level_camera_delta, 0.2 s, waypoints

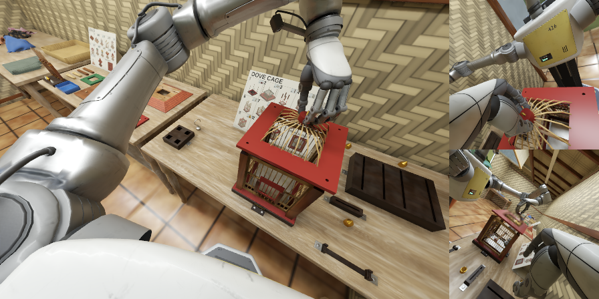R 626 257 200, -30 94 16, -83 -34 44, 36, tips 13 15 134, 16 87 136, 7 47 80, -11 44 72. L 199 225 304, 3 100 -4, -20 4 98, 23, tips 16 -35 136, 26 -74 137, 7 -75 139, -11 -82 131. Base. Camera 583, 0 77 64, 100 0 0

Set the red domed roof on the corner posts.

R500500500501501500499t500500500m500500500r500500499 L501502499501500501485t505478493i499511497m500510497r500499500 B501500500
